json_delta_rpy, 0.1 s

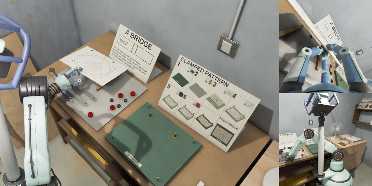R 365 545 116, 97 23 1, 20 -85 49, 0, tips 0 -7 146, 9 5 147, -5 2 145. Base. Camera 77 -445 1147, 35 52 -78, 83 -55 1

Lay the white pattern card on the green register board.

{"arm": {"position": {"x": -2.3, "y": -0.5, "z": 4.4}, "rotation": {"roll": -0.1, "pitch": -0.4, "yaw": 0.0}, "grip": 0.21}}
